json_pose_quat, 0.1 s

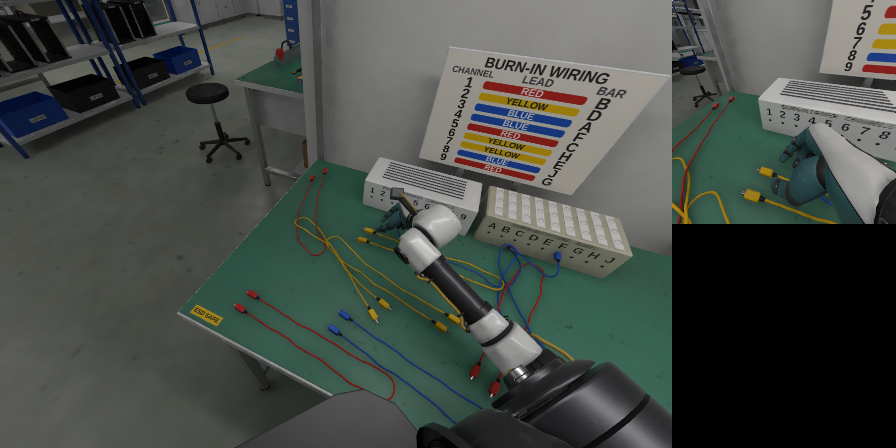R 506 -389 882, 45 38 -81, 66 -75 1, 13, tips 15 27 124, 15 66 126, 7 44 74, -10 40 66, -21 39 60. Base. Head -25 44. Camera 86 -39 1435, 62 -30 -73, -42 -91 2
{"arm": {"position": [0.506, -0.389, 0.882], "rotation": [0.106, -0.890, -0.335, -0.290], "gripper": 0.013, "thumb": [0.015, 0.027, 0.124], "index": [0.015, 0.066, 0.126], "middle": [0.007, 0.044, 0.074], "ring": [-0.010, 0.040, 0.066], "little": [-0.021, 0.039, 0.060]}, "base": [0.000, 0.000, 0.000], "head": [-0.437, 0.769]}

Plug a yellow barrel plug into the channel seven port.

{"arm": {"position": [0.510, -0.387, 0.879], "middle": [0.006, 0.044, 0.074], "little": [-0.022, 0.039, 0.059]}, "head": [-0.435, 0.769]}
